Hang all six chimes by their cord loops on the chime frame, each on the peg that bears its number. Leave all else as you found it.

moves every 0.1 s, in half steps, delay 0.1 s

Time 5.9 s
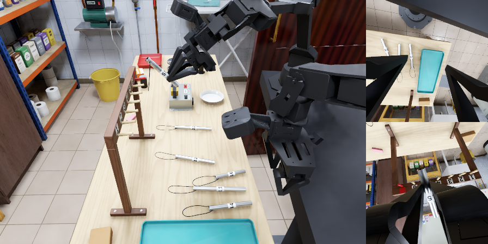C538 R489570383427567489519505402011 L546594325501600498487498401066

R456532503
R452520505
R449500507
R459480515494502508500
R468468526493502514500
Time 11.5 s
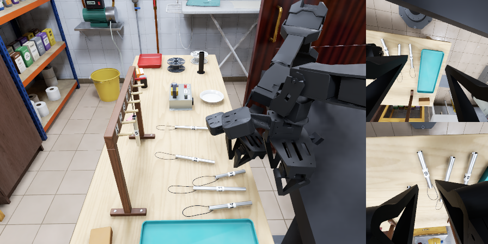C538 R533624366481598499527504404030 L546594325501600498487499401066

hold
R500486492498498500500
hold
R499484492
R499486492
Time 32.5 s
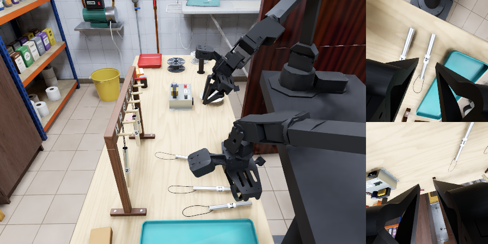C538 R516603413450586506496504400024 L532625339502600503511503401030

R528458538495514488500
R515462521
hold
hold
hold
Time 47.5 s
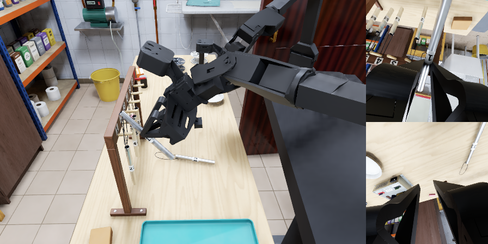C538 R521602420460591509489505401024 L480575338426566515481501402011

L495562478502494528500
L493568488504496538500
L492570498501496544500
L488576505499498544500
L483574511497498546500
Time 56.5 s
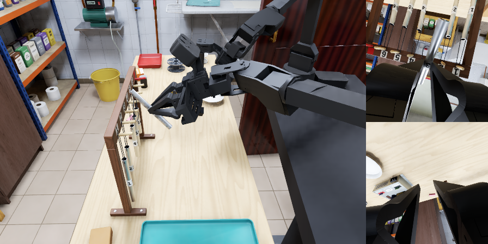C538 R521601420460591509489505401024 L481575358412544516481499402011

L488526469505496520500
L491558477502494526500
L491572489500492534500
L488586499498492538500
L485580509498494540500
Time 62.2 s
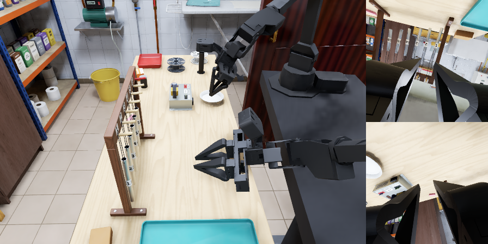C538 R521601420460591509489505401024 L507601342406530514484498401024

done
